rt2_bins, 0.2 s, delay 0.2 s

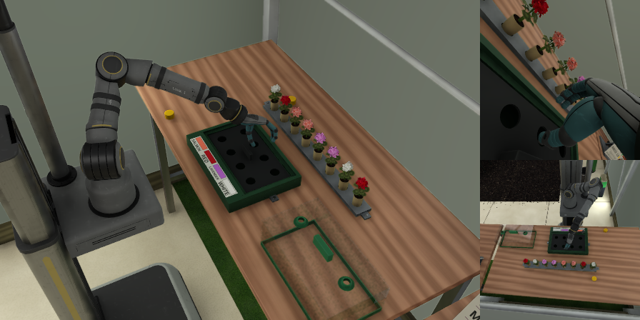R 557 -4 78, 11 -32 -94, 95 -26 20, 52, tips 13 7 104, 18 72 105, 4 72 105. Base. Camera -7 -993 1116, 31 64 -70, 90 -44 -1

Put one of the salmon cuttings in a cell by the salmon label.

0 135 127 127 142 115 106 91 128 128 128 128 128 128 128 128 128 128 128 128
